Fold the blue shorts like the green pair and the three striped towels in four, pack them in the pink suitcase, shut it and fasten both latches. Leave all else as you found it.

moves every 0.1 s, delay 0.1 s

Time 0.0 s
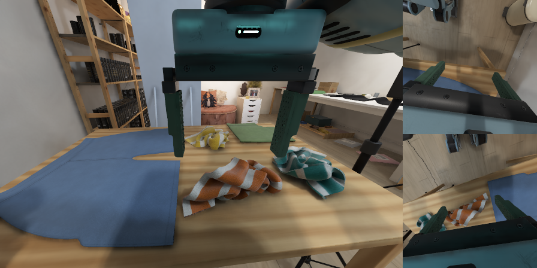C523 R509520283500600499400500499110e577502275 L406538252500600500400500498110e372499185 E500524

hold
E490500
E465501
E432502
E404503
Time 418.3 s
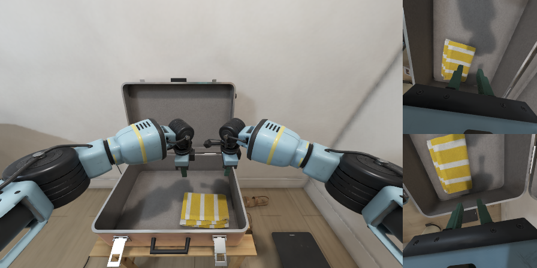C534 R526614347500600505498495600032e582556291 L481615346500600503497497600032e427554291 E500534

R500478500e497479497 L500479501e503480497
R500478500e497478498 L500478500e503480497
R500479500e497478498 L500479500e503480497
R500479500e497479498 L500479500e503480497
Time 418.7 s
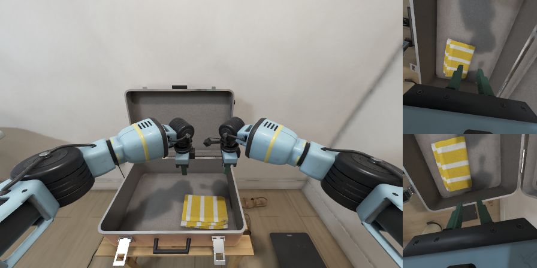C534 R526614350500600505498495600032e581556292 L481615349500600503497497600032e428555292 E500534

R500480500e497480497 L500480500e503482497
R500483500e496481497 L500483500e504483496
R500488499e496484497 L500488499e504486496
Re498492498
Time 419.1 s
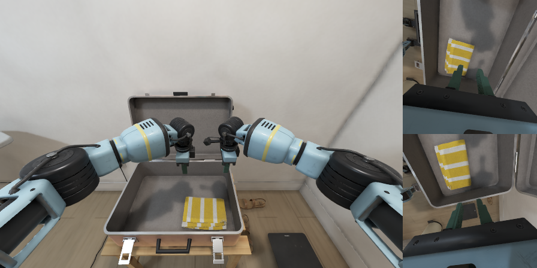C534 R526617353500600505498495600032e579558294 L481617351500600503497497600032e429557293 E500534

R500500499499500500500
R500501500
hold
hold
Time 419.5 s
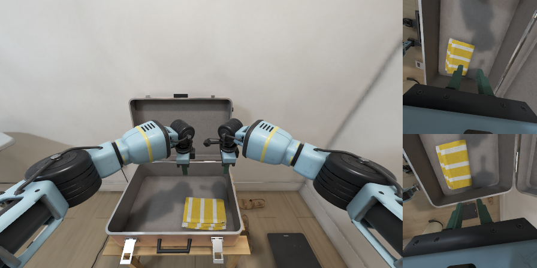C534 R526617352500600504498496600032e579558294 L481618351500600503497497600032e429558293 E500534

hold
R495493483498506500528 L495493492497506501528
R489486466495512500500 L489486484494512501500
R485482458494514501500 L487482480493514500500
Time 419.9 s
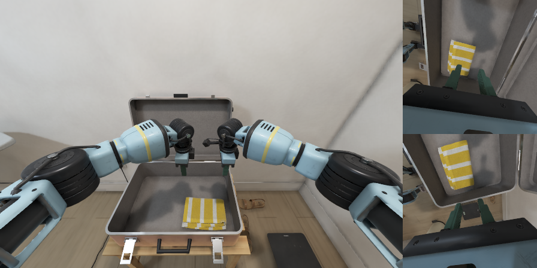C534 R524616348500600502504498600044e580558293 L480616349499600501503499600046e428557293 E500534

R485483458493514501500 L488483480493514501500
R484484459493514502500 L489484481493514502500
R484484459493515502500 L489483481493514502500
R484484458493515502500 L489483480493514502500
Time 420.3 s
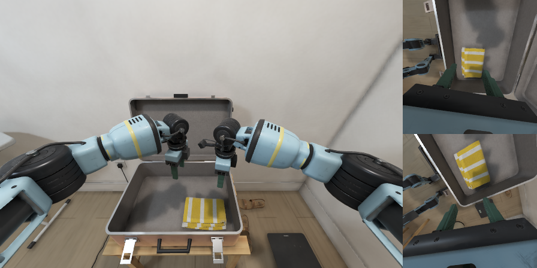C534 R517608328497600491527509596060e585558292 L474608340497599490526511596060e420553292 E500534

R483483459493514502500 L491483480494514502500
R483484460493514503500 L491484480494514503500
R481485461494514503500 L492485481494514503500e495487500
R480490466496515502500 L491490488496515502500e495484500
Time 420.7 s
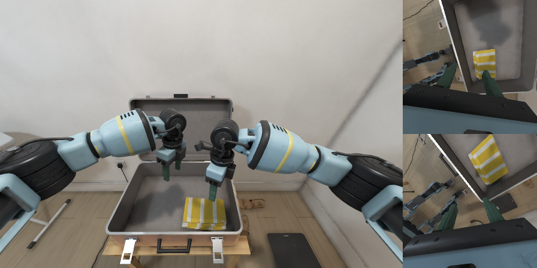C534 R510601311491598484546519587060e587558292 L471601331490598483545520587060e417549292 E500534

R477494472498517502500e494499502 L491494495498516501500
R475497476498517501500 L491497497498517501500
R475498478499517501500 L492498497498517501500
R474498478499517501500 L492498497499517501500
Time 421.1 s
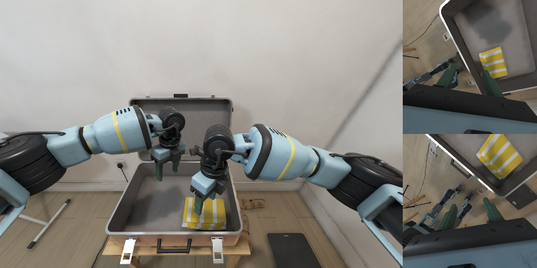C534 R501599301486598484563521575060e585558293 L467599329485597483563523574060e415546292 E500534

R474498478499517501500 L493497497500516501500e494491498
R474497479499517501500 L494497496499516500500e493485497
R474497480499517501500 L494497495499517500500
R473498481500517501500 L495497494499517501500
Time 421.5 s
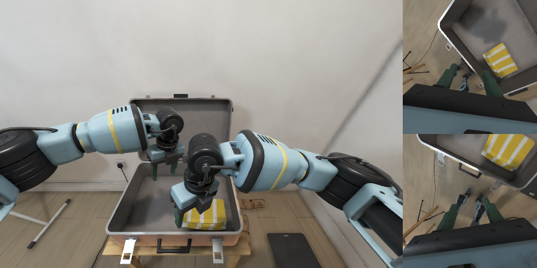C534 R489598290481597487581523553060e576559294 L464599327481597487581524554060e412542291 E500534

R474498482500515501500 L495498494499515501500
R484498489500510501500 L497498496500509501500
R494499497
L501500500500501500500
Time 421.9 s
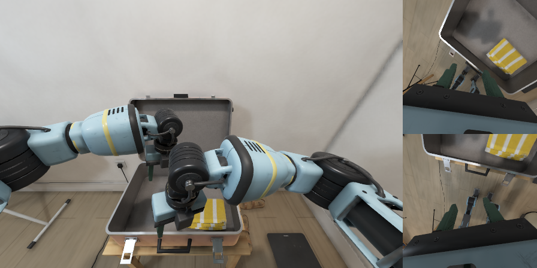C534 R482598285478597491588523541060e570559295 L463598325477597489587525542060e411541290 E500534

hold
hold
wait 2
B500500501
B500501505
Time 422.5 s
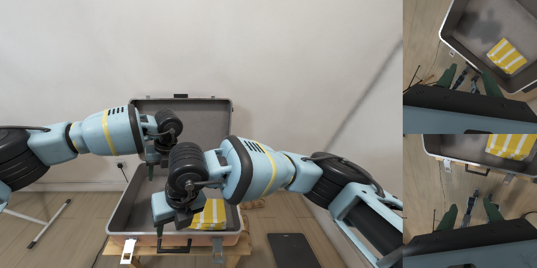C534 R482598285478597491588524541060e570559295 L463598325478597489588525541060e411541290 E500534

B499502510
B499502515
B499503521
B500504526
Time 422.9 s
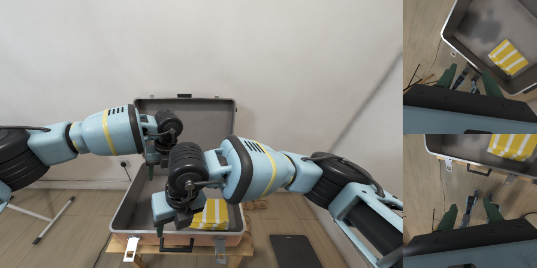C534 R482598285478597491588524541060e569559295 L463598325478597489588525541060e410541289 E500534

B499504532
B499505536
B499506541
B499507546
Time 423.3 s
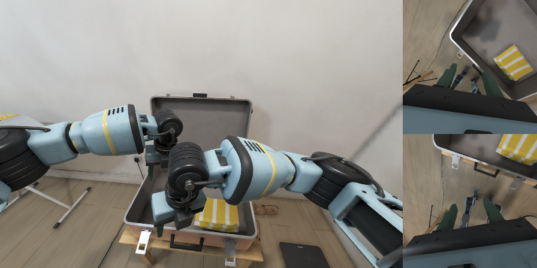C534 R482598285478597491588524541060e570559295 L463598325478597489588525541060e411541290 E500535

B498507551
B498507555
B498508559
B498509562
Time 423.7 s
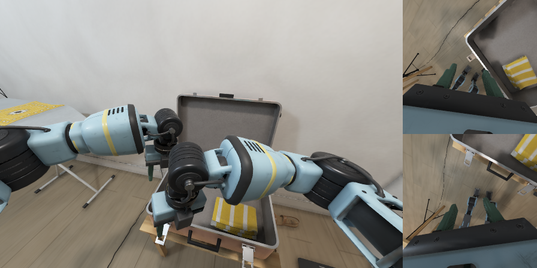C534 R482598285478597491588524541060e567559296 L463598325478597489588525541060e408541288 E500534

B498510566
B497510570
B497510573
B497510577
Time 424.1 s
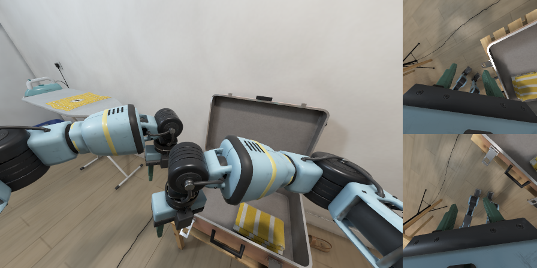C534 R482598285478597491588524541060e570559294 L463598325478597489588525541060e411541290 E500534

B497511578
B497511581
B497511582
B497511584
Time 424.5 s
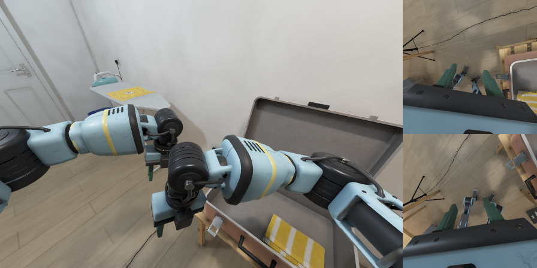C534 R482598285478597491588524541060e566559297 L463598325478597489588525541060e408541287 E500534

B497512586
B497512587
B497512587
B497512587
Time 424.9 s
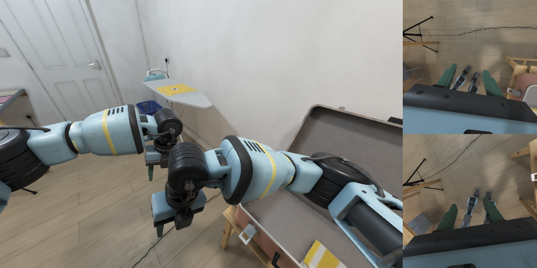C534 R482598285478597491588524541060e570559295 L463598325478597489588525541060e411541290 E500534

B497512587
B497512587
B497512586
B497512585
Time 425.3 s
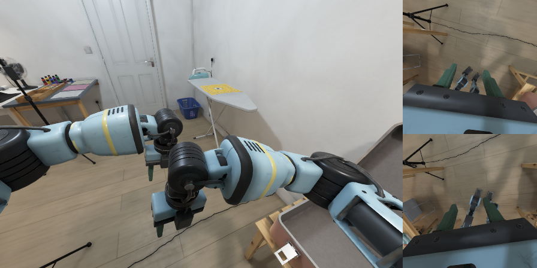C534 R482598285478597491588524541060e570559295 L463598325478597489588525541060e411541290 E500534

B497512584
B497512583
B497511581
B497511577
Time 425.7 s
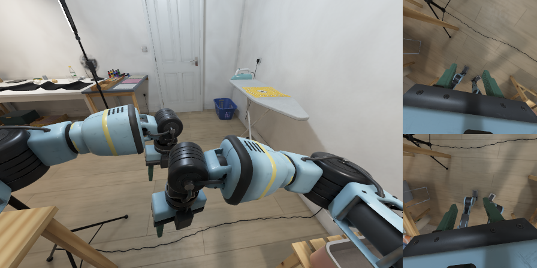C534 R482598285478597491588524541060e570559295 L463598325478597489588525541060e411541290 E500534

B497510574
B497510572
B498510569
B498509566
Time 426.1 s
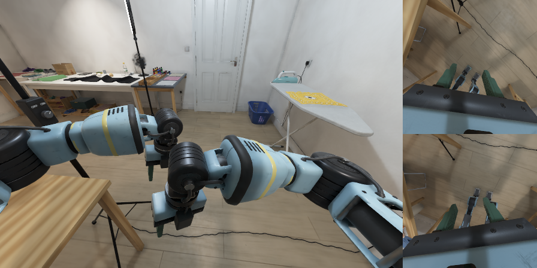C534 R482598285478597491588524541060e570559295 L463598325478597489588525541060e411541290 E500534

B498508562
B498508558
B498508553
B498507549
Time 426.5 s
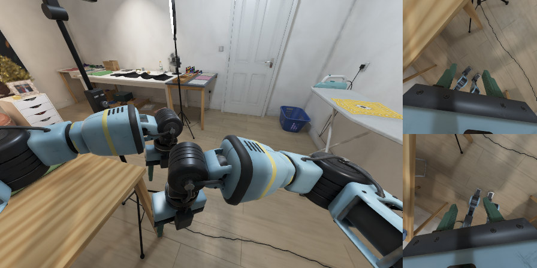C534 R482598285478597491588524541060e570559295 L463598325478597490588525541060e411541290 E500534

B499506545
B499506540
B499505535
B499504530
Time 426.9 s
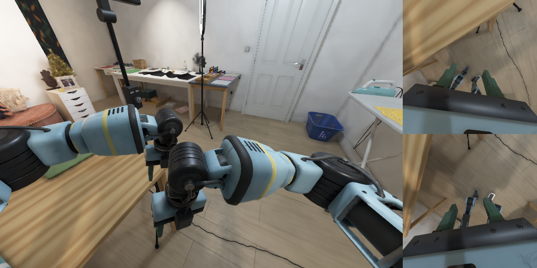C534 R482598285478597491588524541060e568559295 L463598325478597489588525541060e410541289 E500534

B499503525
B499503520
B500502514
B500501509
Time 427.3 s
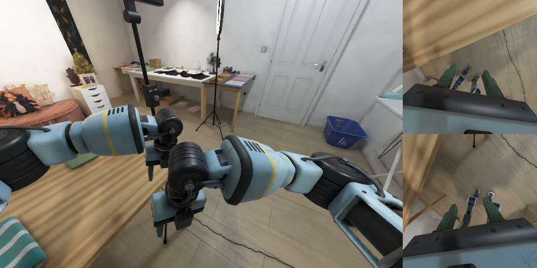C534 R482598285478597491588524541060e570559295 L463598325478597489588525541060e411541290 E500534

B500501504
B503503507
B509507518
B516512533
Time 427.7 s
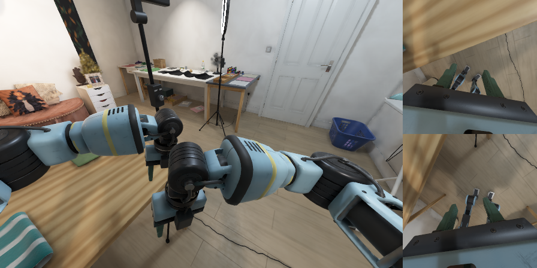C534 R481598286478597491588524541060e568559297 L463598325477597490588525541060e409541291 E500534

B522517547
B527521558
B531524566
B533527571
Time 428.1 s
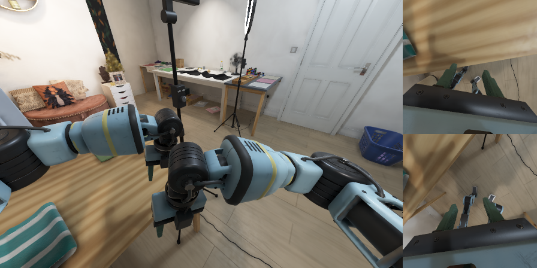C534 R482598285478597491588524541060e566559298 L463598325477597490588525541060e407541290 E500534

B535529576
B535529576
B534527573
B531525569
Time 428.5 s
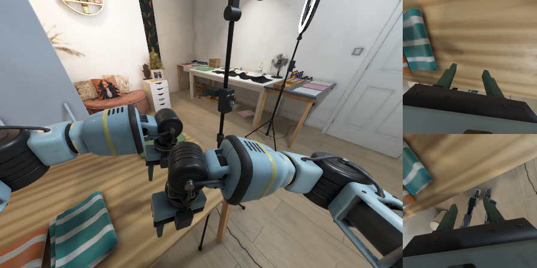C534 R482598285478597490588524541060e570559294 L463598325478597489588525541060e411541290 E500534

B528523562
B524520552
R500500499 B519515540
B513509528
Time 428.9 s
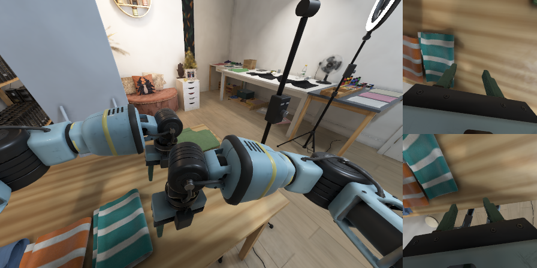C534 R482598285479597490588523541060e568559296 L463598325478597489588525541060e410541290 E500535

B506504514
hold
hold
hold
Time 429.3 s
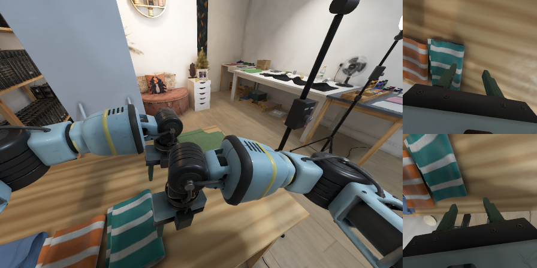C534 R482598285478597491588524541060e570559295 L463598325478597489588525541060e411541290 E500534

hold
R492507499500499499500 L490507499500499499500
R485514498501498498500 L481514497501498498500
R481518497501497497500 L476518496501497497500
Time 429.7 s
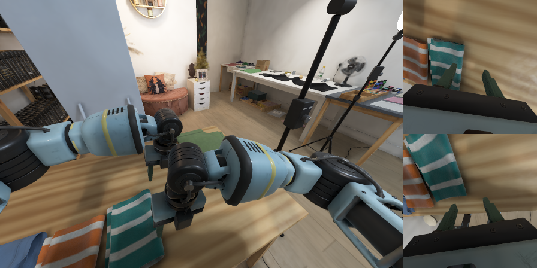C534 R479600285479597491588523542060e566560295 L460600325478597489588524542060e406543289 E500534

R481517498501497498500 L476518496501497497500
R483517498502498498500 L477517496501498498500
R484516498502498498500 L479516497501498498500
R489510498 L487510498
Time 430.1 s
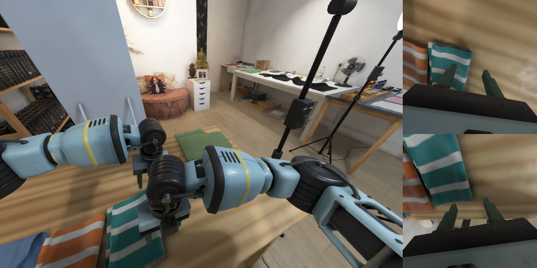C534 R472607284483598492587518545060e557563294 L451607323482598491587520546060e397546284 E500534

hold
R501500500500500500500
hold
hold
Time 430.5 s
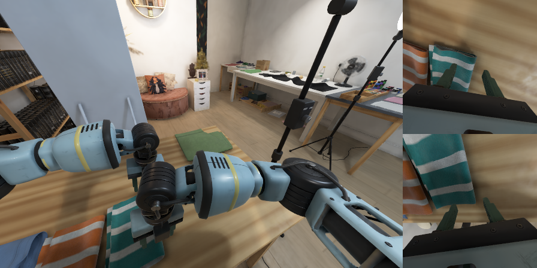C534 R470609284484598492587518546060e556563294 L448609323483598491587519546060e396547283 E500534

hold
R498513499 L499513499
R497526498 L498526499
R497532498 L498533499
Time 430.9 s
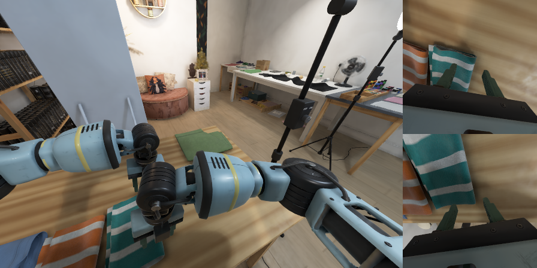C534 R470611284484598492587518546060e556564294 L448611323483598491587519546060e396548283 E500534

R498530499499500501500 L498530500
R499525499 L499525499
R500518500 L500518499
R500510499 L501510500
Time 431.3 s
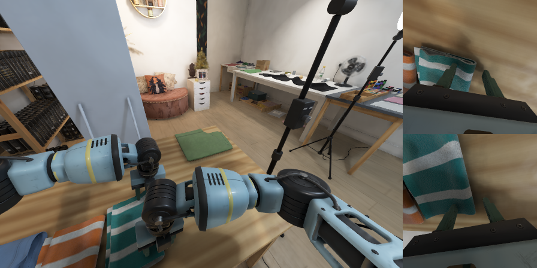C534 R469623283483598491587519546060e556571292 L447624322483598490586519546060e397554283 E500534

hold
hold
R497502498499500503484 L497503498498500503485
R494502497497500505500 L494503497497500506500
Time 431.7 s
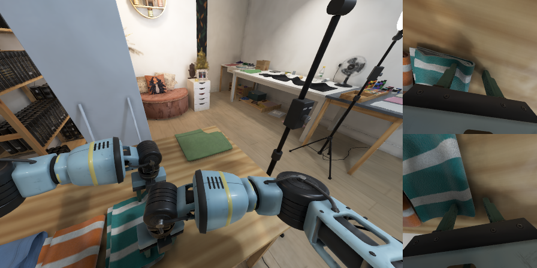C534 R469625283483598492587519546060e557572291 L447625323483598491586519546060e397555284 E500534

R495502498497500504500
L496503499499500502500
hold
hold
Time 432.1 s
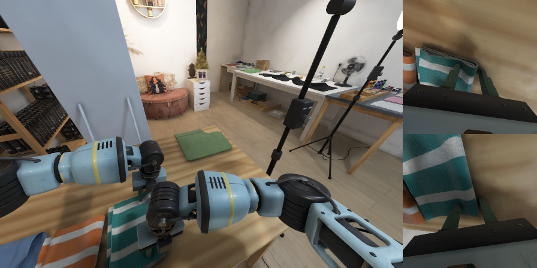C534 R468625282479597489586524545044e557573291 L446625322479597488586524546045e398555284 E500534

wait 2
R496503498498500504487 L494504497498499505486
R493503496497500507500 L491504496496499508500
R494503496497499506500 L493503497496500506500
L496504498498500503500
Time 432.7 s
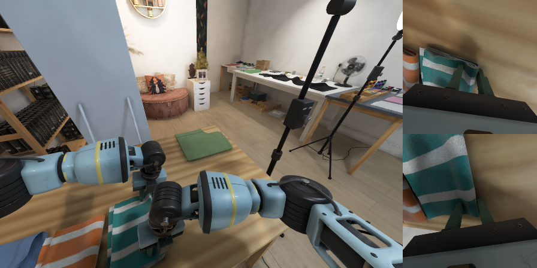C534 R466625282473595487584530545031e559575290 L445625321473595485584531545032e400555285 E500534

hold
hold
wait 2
R494503498499500502490 L493504497499500502490
R491503496499500502490 L490504495498500503490
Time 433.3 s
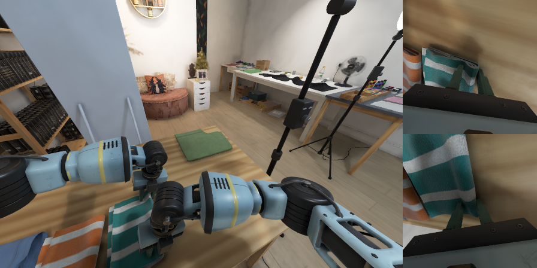C534 R466625281472595486584531545032e559576290 L445625321472595485583532545032e400555285 E500534

R493503496499500502490 L491503496499500502490
R497502498499500501490 L495503498499500501490
R500502500500500500490 L498503499500500501491
R500504500500500499492 L499504500500500500493
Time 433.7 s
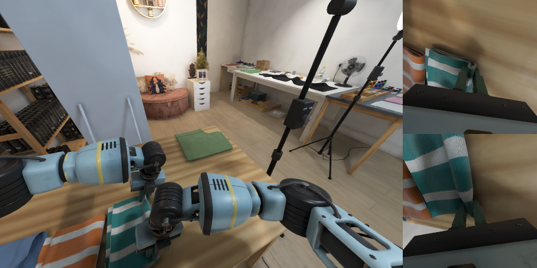C534 R464625281469594485583534545014e559577290 L443625320469594484582535545012e400555285 E500534

R501504500500500499493 L499504500500500500494
R501505500500500499494 L499504500499500500495
R501505501500500499494 L500505501500500500495e501498501
R501505500500500499495 L500505501500500499495
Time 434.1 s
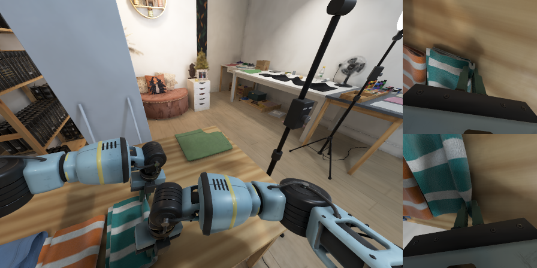C534 R464625280469594485583534545010e559576290 L443625320469594483582535545010e400555285 E500534

R501505500500500499495
R501505501499500499495
hold
hold
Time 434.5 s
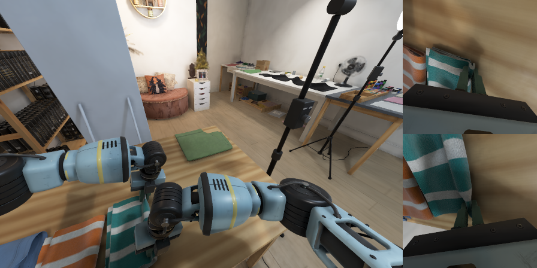C534 R464625280469594485583534544010e559576290 L443625320469594483582535544010e400553286 E500534

R501498500501500497500 L499497501501500498500
R501491500502500496500 L499490501502500497500
R501485500502499496500 L499485501502500496500
R501482499501499496500 L500482500502500496500
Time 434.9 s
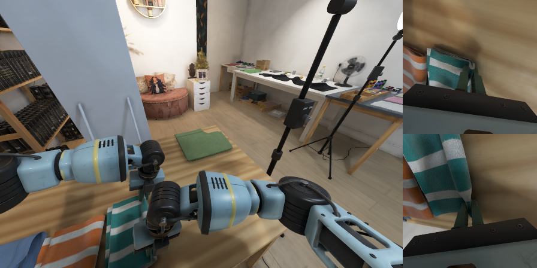C534 R464623280472595486584532545009e557575290 L443623319471595485583533545009e399552284 E500534

R500482499501500496500 L500481500502500497500
R500482500502500496500 L499481501502499497500
R502476503503497495500 L497476502502497495500
R504470505503495494500 L496470502503495493500
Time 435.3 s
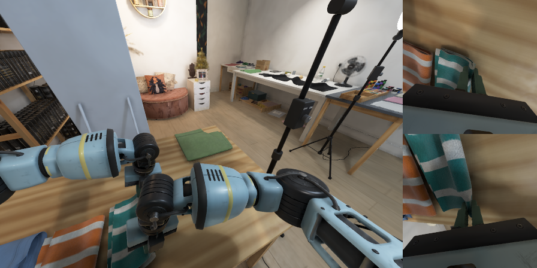C534 R464614280478597489585525546009e553567292 L443614320477597487584526547009e394548282 E500534

R504467506504494493500 L496467502504494493500
R504468506504494492500 L496467503504494493500
R504467507504494493500 L496467503504493493500
R506469507504493493500 L497468503504493494500
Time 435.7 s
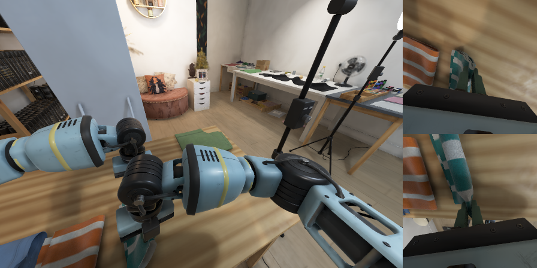C534 R466600283488599493583514554009e549555294 L441600320488599491582515555009e387543277 E500534

R516476508503492495500 L505474502504492496500e497488497
R526483510501491497500 L514482502502491498500e505489503
R531487512500490499500 L519486503501490499500
R532487512501490499500 L520487503501489499500
